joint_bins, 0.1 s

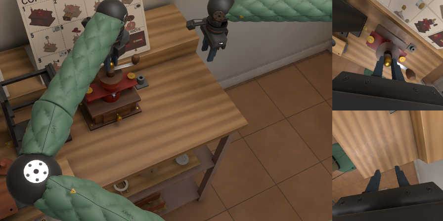R joints 124 19 -124 90 -57 71 148, 826 -4 982, 0 0 -100, 100 -4 0, 41. L joints 112 51 -102 93 104 -94 68, 827 347 1029, 0 0 -100, 47 -88 0, 21. Torso joints 514. Camera -17 624 2065, 49 -30 -82, -36 -93 12

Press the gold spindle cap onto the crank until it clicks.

128 128 128 128 128 128 128 94 128 128 128 128 128 128 128 29 128
